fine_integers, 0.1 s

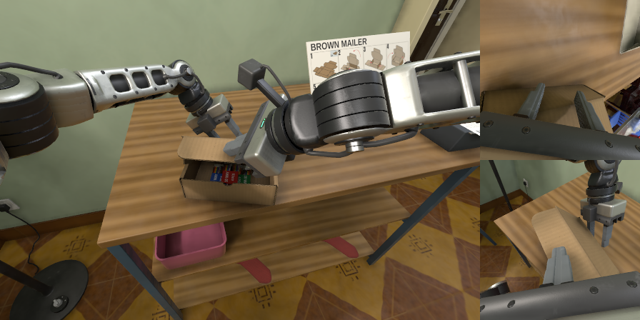R 413 14 177, 50 59 -64, 87 -39 31, 0. L 590 24 64, 1 -55 -84, -12 -83 54, 50. Base. Head 0 42. Camera 123 0 411, 74 0 -67, 0 -100 0
41346,1381,17718,-21435,-16165,-12284,0,59004,2414,6359,25608,-1490,516,5034,0,0,0,-18,7337

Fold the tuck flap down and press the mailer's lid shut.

41238,1371,15670,-21463,-16165,-12264,0,59000,2371,6301,25605,-1499,494,5034,4,-4,2,-24,7338
